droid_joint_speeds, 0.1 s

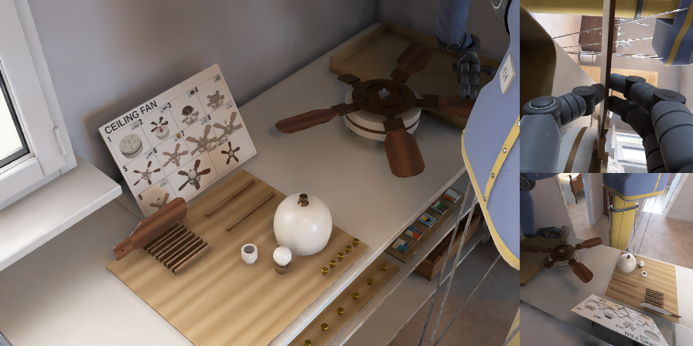R joints -5 79 -98 57 -41 114 -51, -49 -749 921, 22 97 -11, 3 10 99, 0, tips 0 -11 175, 15 9 178, -15 9 177. Torso joints 915. Base. Camera 531 805 1996, 3 -75 -66, -100 -2 -3

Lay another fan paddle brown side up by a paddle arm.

[0.06, 0.02, 0.01, 0.01, 0.02, -0.01, 0.09, 1.00, 0.000, 0.000, 0.000, 0.000, 0.000, 0.000, 0.000, 0.000, 0.000, 0.000, 0.000, 0.000, 0.00]
